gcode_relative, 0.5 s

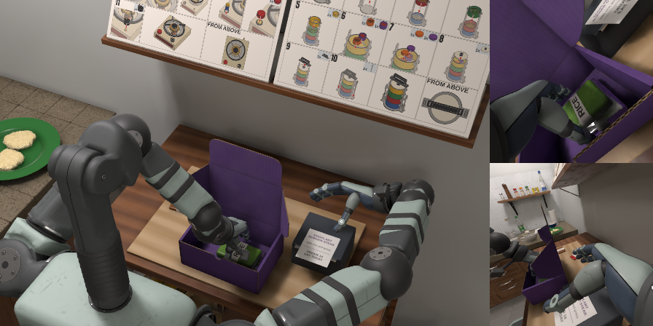R 549 -197 195, -65 58 -49, 67 75 -1, 81, tips 13 -15 101, 18 94 102, 3 94 103, -11 94 100. L 473 -16 54, -1 0 -100, -100 2 1, 81, tips 12 10 103, 17 -86 105, 4 -89 105, -11 -90 102. Base. Camera -416 -463 1286, 65 31 -69, 43 -91 -1

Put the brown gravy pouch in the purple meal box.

T2 G91 G1 X-7.3 Y32.9 Z83.8 A1.1 B-4.5 C-7.9 S80.6
